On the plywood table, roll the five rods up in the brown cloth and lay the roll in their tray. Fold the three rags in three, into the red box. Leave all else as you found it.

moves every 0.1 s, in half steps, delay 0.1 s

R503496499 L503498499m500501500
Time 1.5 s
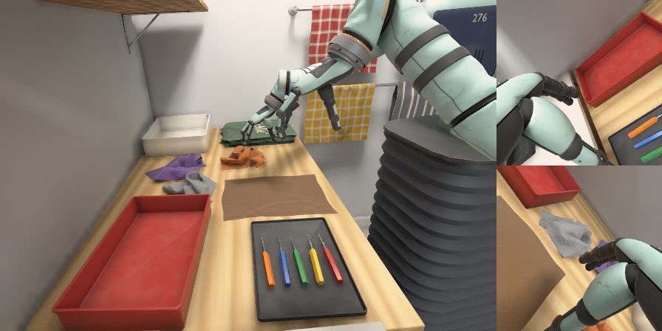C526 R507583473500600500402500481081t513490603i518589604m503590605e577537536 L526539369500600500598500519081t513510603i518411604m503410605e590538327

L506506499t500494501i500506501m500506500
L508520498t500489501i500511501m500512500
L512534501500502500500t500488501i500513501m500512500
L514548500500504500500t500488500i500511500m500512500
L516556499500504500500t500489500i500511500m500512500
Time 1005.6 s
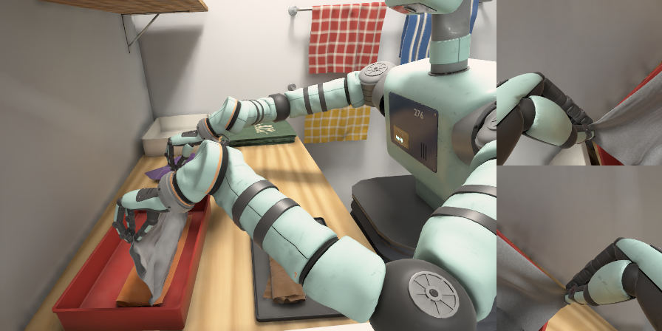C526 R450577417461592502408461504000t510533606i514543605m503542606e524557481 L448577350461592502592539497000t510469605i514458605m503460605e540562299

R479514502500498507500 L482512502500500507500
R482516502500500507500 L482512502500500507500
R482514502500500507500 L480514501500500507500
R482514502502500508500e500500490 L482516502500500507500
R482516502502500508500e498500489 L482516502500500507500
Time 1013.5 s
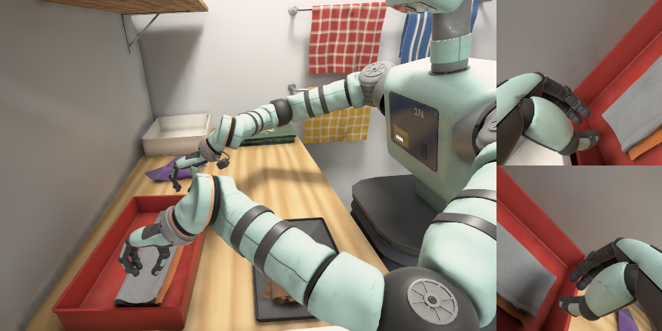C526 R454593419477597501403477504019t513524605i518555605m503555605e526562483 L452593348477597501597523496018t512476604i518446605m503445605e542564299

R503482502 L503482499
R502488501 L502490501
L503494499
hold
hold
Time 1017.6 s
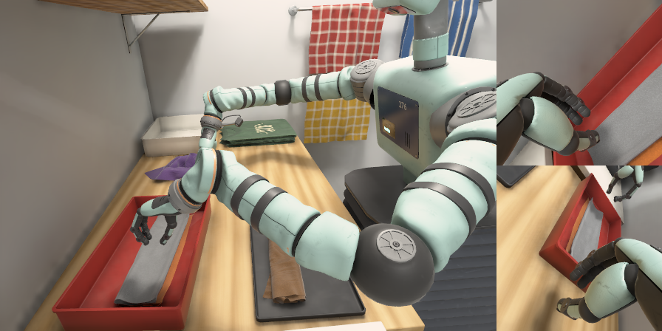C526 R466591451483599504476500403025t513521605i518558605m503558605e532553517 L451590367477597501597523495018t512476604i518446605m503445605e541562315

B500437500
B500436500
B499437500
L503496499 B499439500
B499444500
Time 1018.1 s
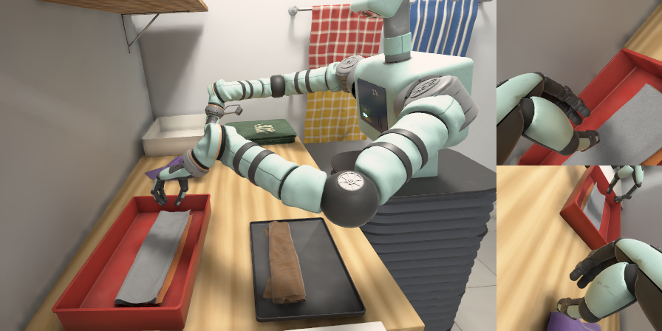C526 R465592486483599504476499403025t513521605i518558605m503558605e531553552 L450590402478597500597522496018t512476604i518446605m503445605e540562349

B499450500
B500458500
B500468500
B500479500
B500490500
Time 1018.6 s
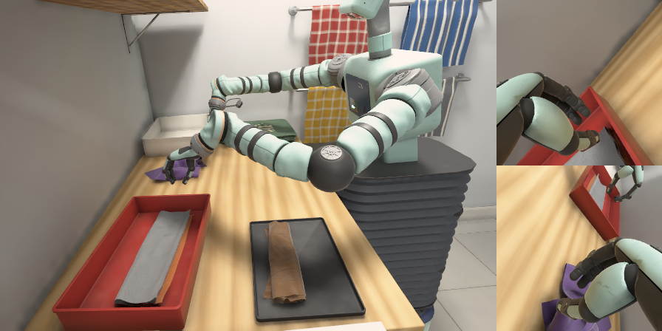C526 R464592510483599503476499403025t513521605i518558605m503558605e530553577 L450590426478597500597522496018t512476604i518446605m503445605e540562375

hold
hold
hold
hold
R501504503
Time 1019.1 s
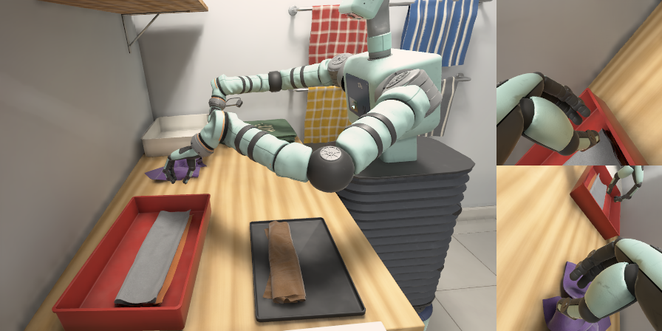C526 R465591510483599504476500403025t513521605i518558605m503558605e530553580 L450590426477597501597523496018t512476604i518446605m503445605e540562378

R499510497
R497516493
R496520492
R496522492
R497522493
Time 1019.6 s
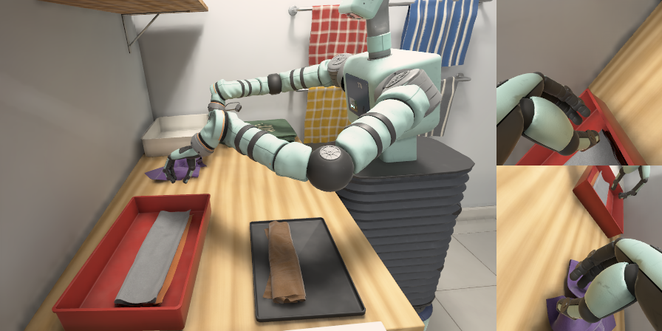C526 R463596509483599504476500403025t513521605i518558605m503558605e529555578 L450590427477597500597523496018t512476604i518446605m503445605e540562378

R497522493
R497522493
R497522493
R496522492
R495522494
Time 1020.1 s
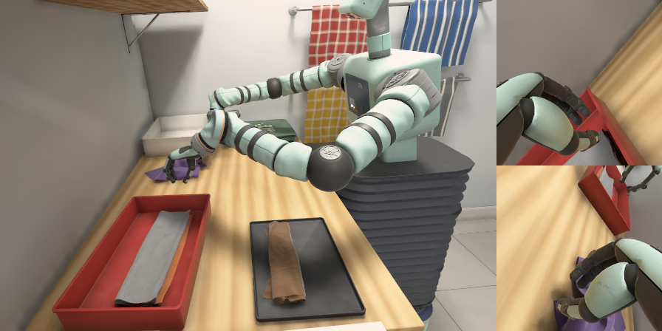C526 R462604507484599504476500403025t513521605i518558605m503558605e529559575 L450590427477597500597523496018t512476604i518446605m503445605e540562378

R495522497
R495522497
R493522500
R492520502501500498500
R488518504499500497500
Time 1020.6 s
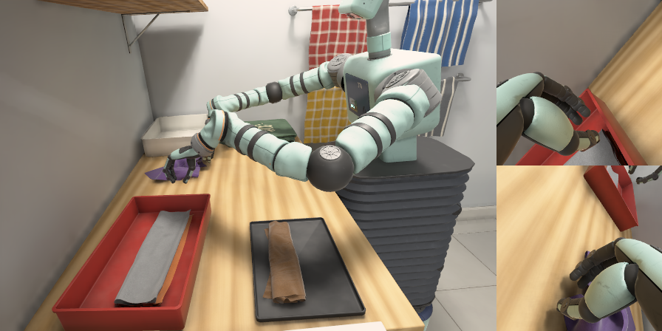C526 R459611506484599504476500403025t513521605i518558605m503558605e528563571 L450590427477597500597523496018t512476604i518446605m503445605e540562378

R482512505499500497500
R479508505499502497500
R477502506499502497500
R477498508499500497500
R484496506
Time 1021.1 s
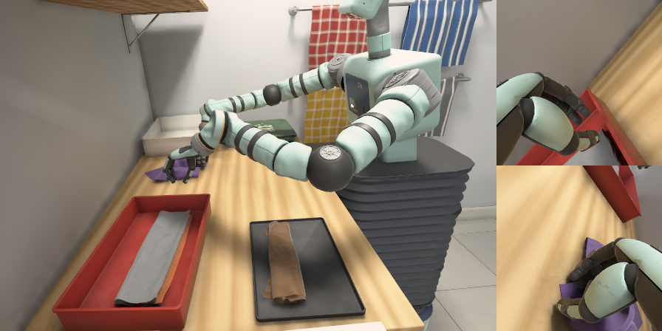C526 R453614508488599503476500403025t513521605i518558605m503558605e526564565 L450590427477597500597523496018t512476604i518446605m503445605e540562378

R491496503500500500500
hold
R502496501
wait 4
R502496501
hold
hold
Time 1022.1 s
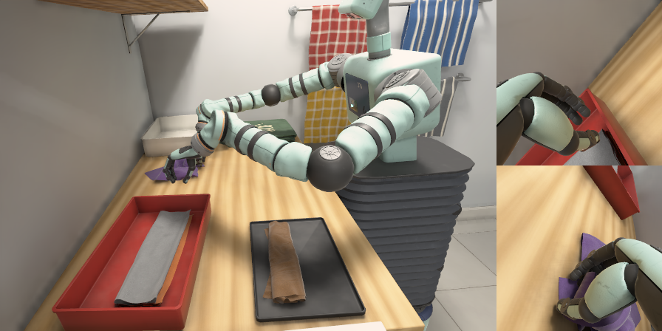C526 R451614508488599503476500403025t513521605i518558605m503558605e525564562 L450590427477597500597523496018t512476604i518446605m503445605e540562377

hold
R503498499498498499500
R501500498499496497500
R499500497499496497500
R499500497
R501498498500498500500
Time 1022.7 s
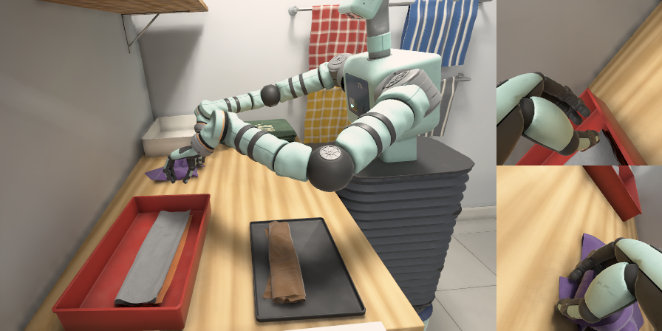C526 R450615508490599502479500402025t513521605i518558605m503558605e524564559 L450590427477597500597523496018t512476604i518446605m503445605e540562377

hold
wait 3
R504498501
R503500499
hold
hold
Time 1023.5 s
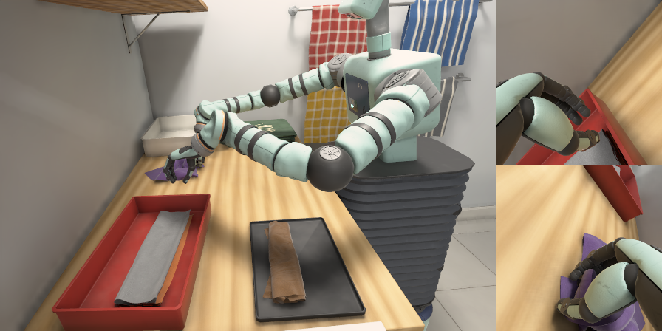C526 R450616508490599502479500402025t513521605i518558605m503558605e524564558 L450590427477597500597523496018t512476604i518446605m503445605e540562377

hold
R504498501t500506500i500496500m500495500
hold
R503498502t500506500i500496500m500495500
Rt500505500i500496500m500495500
R503500499t500505500i500496500m500495500
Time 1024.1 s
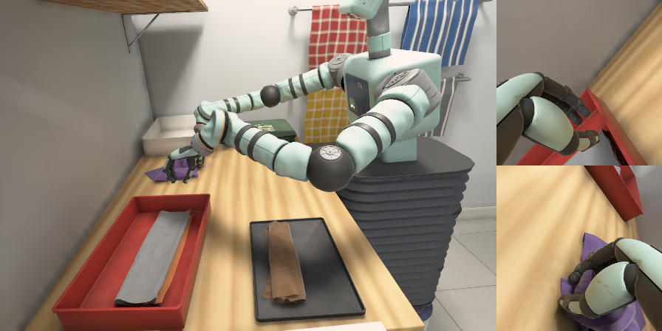C526 R450616508490599502479500402014t513526605i518554605m503553605e524564558 L450590427477597500597523496018t512476604i518446605m503445605e540562377

Rt500505500i500496500m500495500
Rt500506500i500496500m500494500
Rt500507499i500496500m500494499
Rt500508499i500495500m500494499
R503498499t500508499i500495500m500494500
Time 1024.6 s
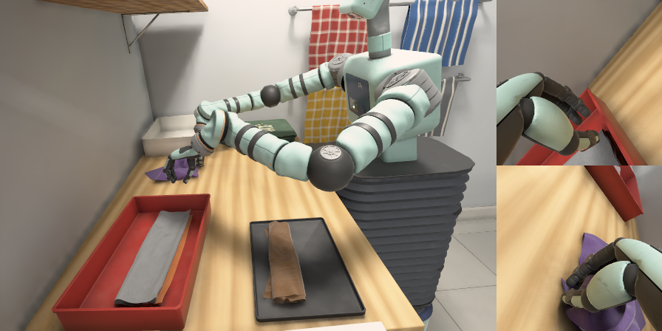C526 R450616508490599502479500402002t512532605i517548605m503544605e524564558 L450590427477597500597523496018t512476604i518446605m503445605e540562378

Ri500495500
R503500502t500506500i500495500m500496500
Ri500494498
Ri500497499
Rt501511497i499492498m501495498
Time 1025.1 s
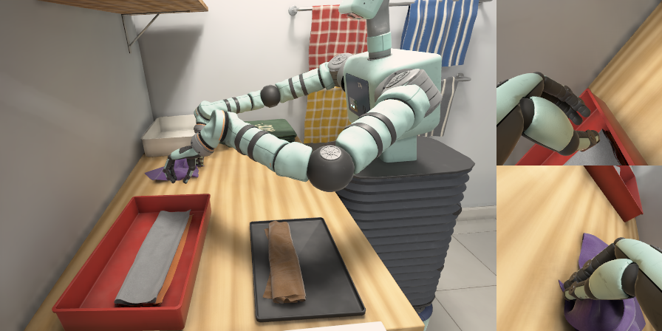C526 R450616508490599502479500402000t512536606i518542605m503540606e524564558 L450590427477597501597523496018t512476604i518446605m503445605e540562378

Rt503518494i499489496m501494497
Rt503521492i499487495m501493496
hold
R504498501
hold
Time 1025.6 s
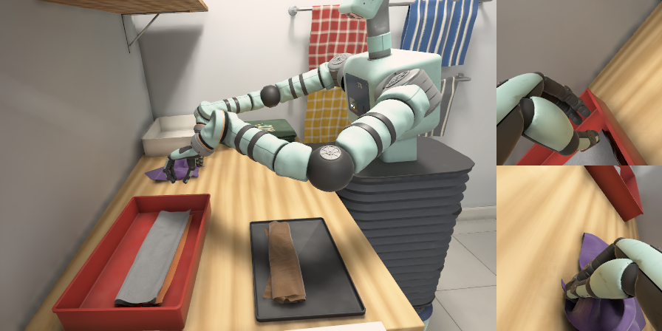C526 R450616508490599502479500402000t511537605i514542605m505536605e524564558 L450590427477597501597523496018t512476604i518446605m503445605e540562378

hold
hold
R502500501
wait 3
R504498501
hold
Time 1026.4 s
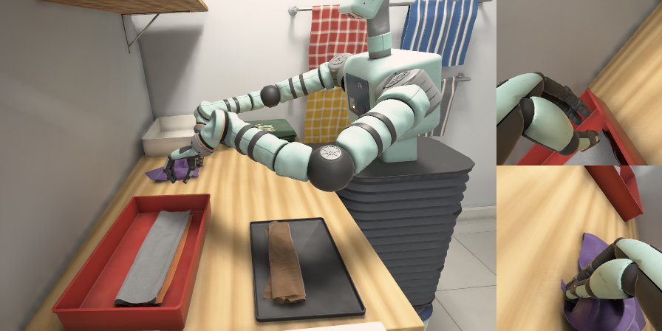C526 R450616508490599502479500402000t512537605i515542605m505536605e524564558 L450590427477597500597523496018t512476604i518446605m503445605e540562378

hold
R502500501
hold
R504500501
hold
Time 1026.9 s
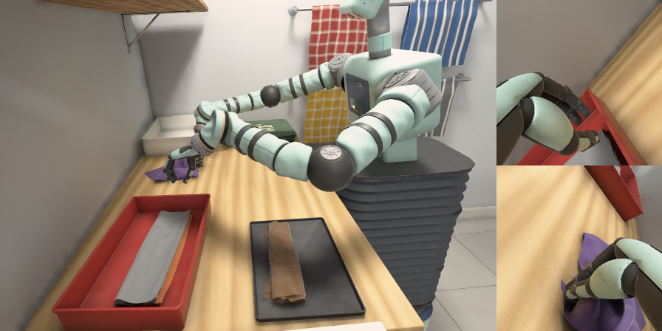C526 R450616508490599502479500402000t512537605i515542605m505536605e524564558 L450590427477597500597523496018t512476604i518446605m503445605e540562378

hold
hold
R507494500
R513492499
R516486499501502503500
R517480497
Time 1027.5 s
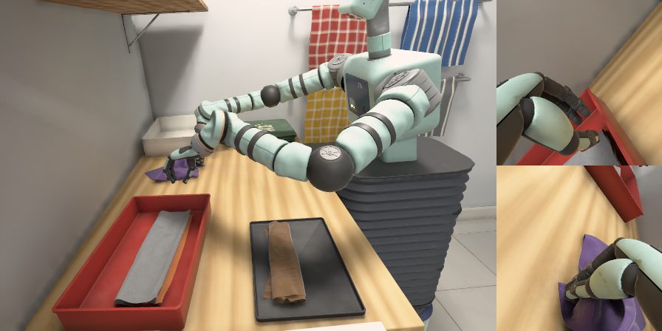C526 R451615507490599502479500402000t512537605i515542605m505536604e524564559 L450590427477597501597523496018t512476604i518446605m503445605e540562378

R519480496501502503500
R519482496
R519482496499502502500
R519482496499504502500
R517484497
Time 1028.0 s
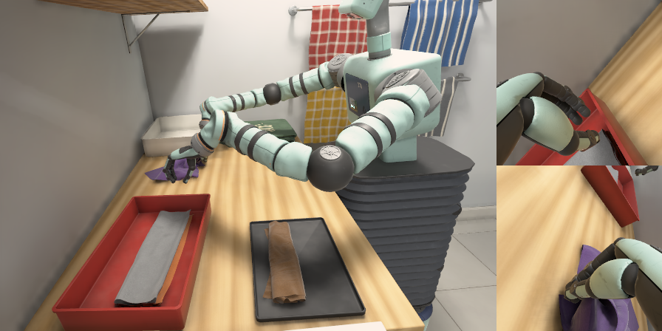C526 R455611506487599503477500403000t512537605i515542605m505536604e526563566 L450590427477597500597523496018t512476604i518446605m503445605e540562377

R511488498
R506494499500500500500t501500499i503500500m498506501
R503496499t501499499i503501500
Ri503501500
Rt500500499i501499500
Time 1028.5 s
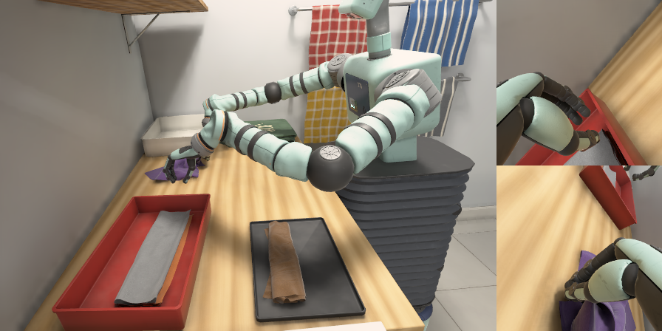C526 R457609506487599503476500403000t512537605i517544606m503539605e527563569 L450590427477597500597523496018t512476604i518446605m503445605e540562377

Rt500503498i500497499m500501500
Rt500504498
hold
R502500501501502503500t500498500i500502500m499503500
R499502502501504506500t500490501i501510501m499511501
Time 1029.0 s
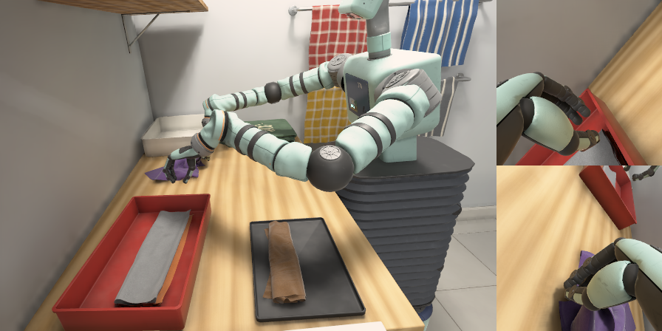C526 R457609506486599503476500403000t512536604i518543606m503542605e527563569 L450590427477597500597523496018t512476604i518446605m503445605e540562377

R499504502500506510500t500484500i501516501m499514500
R499506502501508513500i500513500m501513500
R498506503501508513500t501492500i499507499m501507500
R496506502501508513500i499502499
R496506502501510513500
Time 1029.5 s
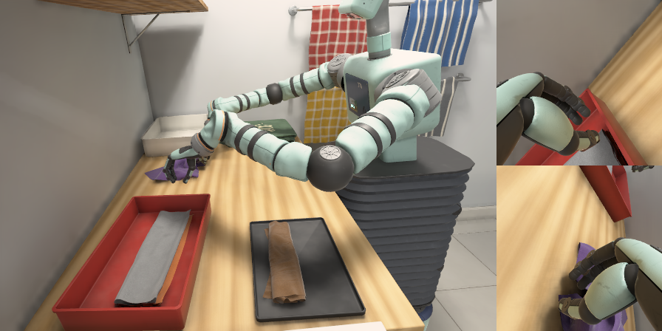C526 R456611506477597505469498405024t512521604i518558606m503557605e529564571 L450590427477597500597523496018t512476604i518446605m503445605e540562377

R496506502499510512500i500499500
R496504502499506509500
R495502504500502507500
R492500504
R491498503501500503500
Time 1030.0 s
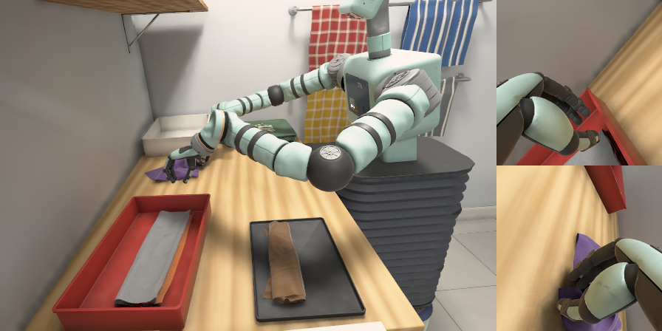C526 R453613507469595507464495407025t513520604i518558605m503557605e530566572 L450590427477597500597523496018t512476604i518446605m503445605e540562378

R491498503
R492498504
R492498504501500503500
R492498504
R492498504501500503500
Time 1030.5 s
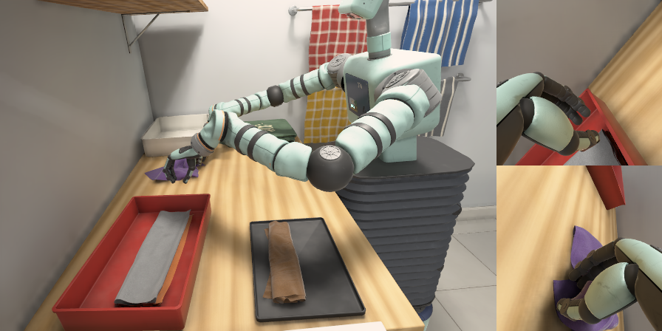C526 R450614508467594507464495407025t513520604i518557605m503557605e530567571 L450590427477597500597523496018t512476604i518446605m503445605e540562378

R492498504
R495498504
R496496502
hold
R503496499
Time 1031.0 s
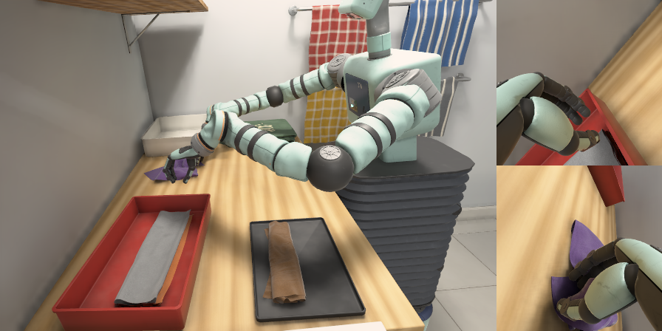C526 R448614509466594507465494407025t513520604i518557605m503557605e529567570 L450590427477597500597523496018t512476604i518446605m503445605e540562378

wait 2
R502498501
R501500503501500503500
R501502503
R501500503
hold
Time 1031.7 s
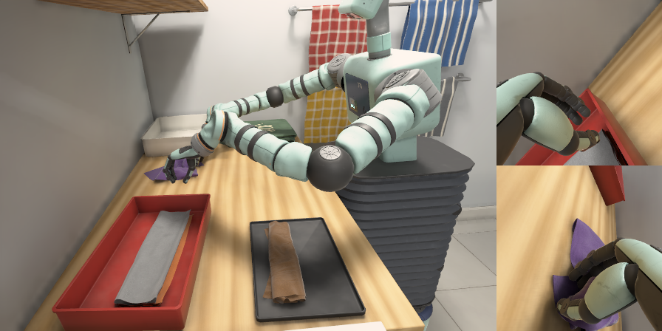C526 R447615510465594507465494407025t513520604i518557605m503557605e529567570 L450590427477597500597523496018t512476604i518446605m503445605e540562377

R502498501
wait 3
R503498499
R502500501
R502500501
hold
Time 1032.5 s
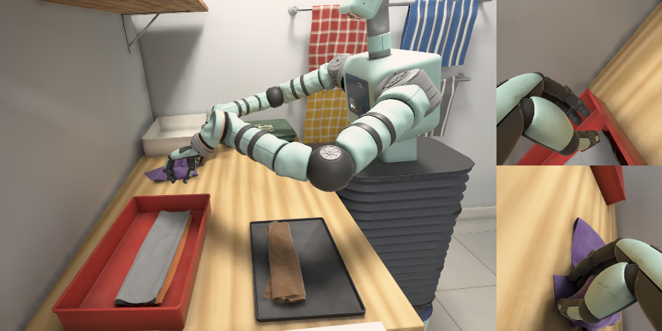C526 R447615510465594507465494407025t513520604i518557605m503557605e529568569 L450590427477597500597523496018t512476604i518446605m503445605e540562378

hold
R503498499t500502500i500497500m501497500
Rt500504500i500495500m501495500
R502500501t500504500i500495500m500495500
Rt500504500i500494500m500495500
Rt500504500i500494500m500495500
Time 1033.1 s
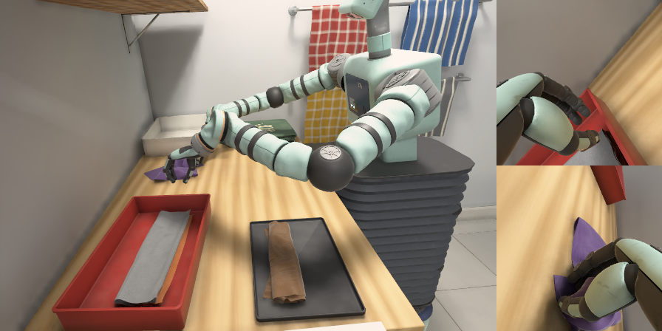C526 R447616510465593507465494407017t513524604i518553606m503553605e529568569 L450590427477597500597523496018t512476604i518446605m503445605e540562378

R502502501i500494500m500495500
Rt500504500i500493499m500494499
Rt500504500i500492499m500494499
Rt500504500i500493499m500495500
Rt500504500i500494499m500496500
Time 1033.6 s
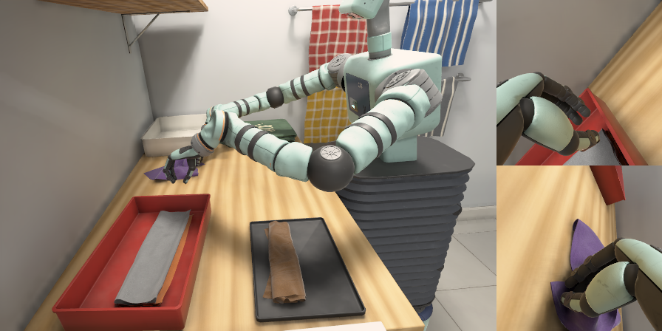C526 R447615509465593507465494407003t513529604i518545606m504544605e529568569 L450590427477597501597523496018t512476604i518446605m503445605e540562378

Rt500504500i500494498m500496500
Rt500504500m500495500
Rt500504500i500496499
Rt500505500
Rt500506500
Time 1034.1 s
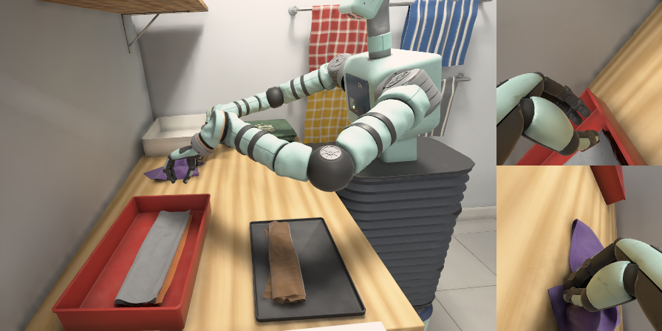C526 R447616510465593507465494407000t513532605i518540605m503539606e529568569 L450590427477597501597523496018t512476604i518446605m503445605e540562378

Rt500508499
Rt501509498i499495498m500498499
R502502501t502515494i498490496m501495497
Rt503523490i497486493m501492496
Rt503524488i497484492m501492495
hold
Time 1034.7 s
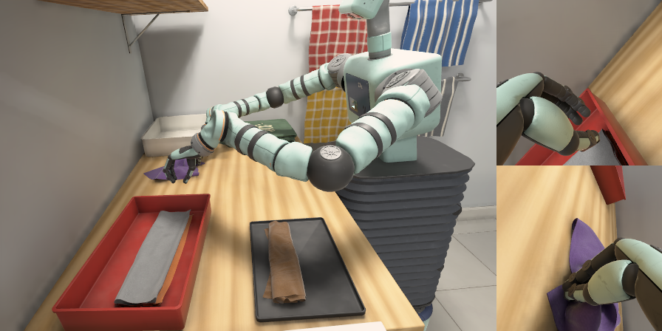C526 R447616510465593507464494407000t512537605i519540605m504538605e529568569 L450590427477597500597523496018t512476604i518446605m503445605e540562378

Rt504521490
R503502502
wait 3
R503496502
R503494502
R504490501t504517492i498488494m502494497
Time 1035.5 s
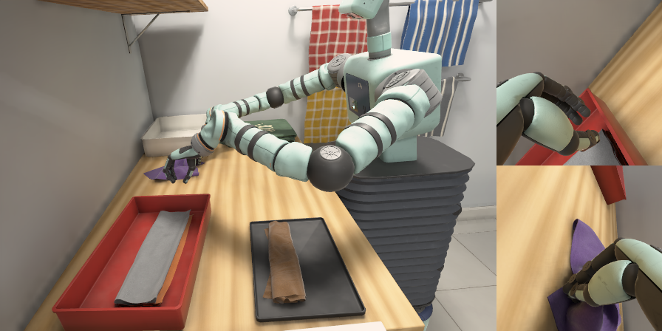C526 R447616510465594507465494407000t511539604i518538604m502538605e529568569 L450590427477597501597523496018t512476604i518446605m503445605e540562378

R507484497
R508482498
R508482498t504518492m501493496
R506482499
R506484499t504519491i497487493
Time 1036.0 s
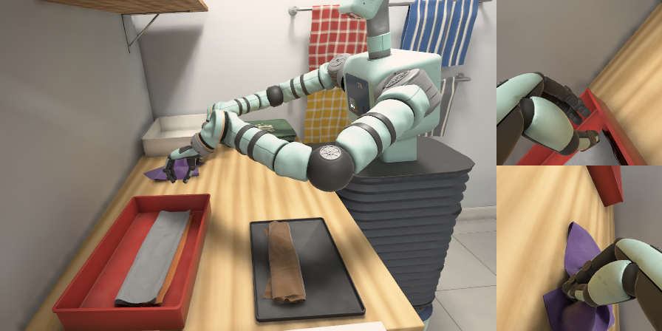C526 R448613510465593507465494407000t511539604i518538604m504538605e529566570 L450590427477597500597523496018t512476604i518446605m503445605e540562377

R506486499t504520491m502493496
R506490499i497487493
R503492499
hold
Rt504519490
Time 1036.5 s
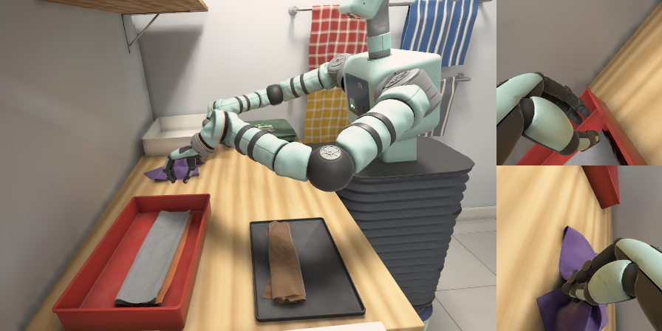C526 R449610509465594507465494407000t511540604i518537604m502538605e529565571 L450590427477597500597523496018t512476604i518446605m503445605e540562377

hold
hold
hold
Rt504518491
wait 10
R508492498
R514488497
R518484495
R521480495
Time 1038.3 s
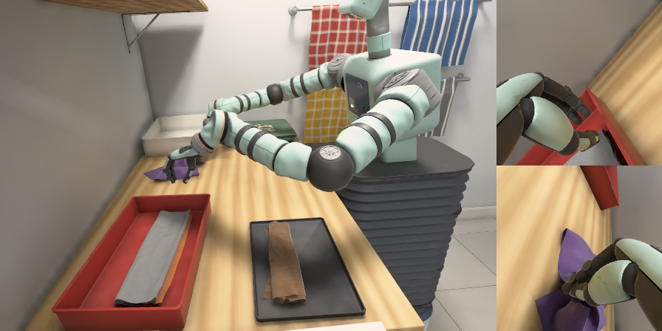C526 R450609509465593507465494407000t511540603i518537604m502538605e530565572 L450590427477597500597523496018t512476604i518446605m503445605e540562377

R523480494
R523480494
R523480494
R523480494t502497501i500504501m501503500
R522480496t501496501i500505502m501504500
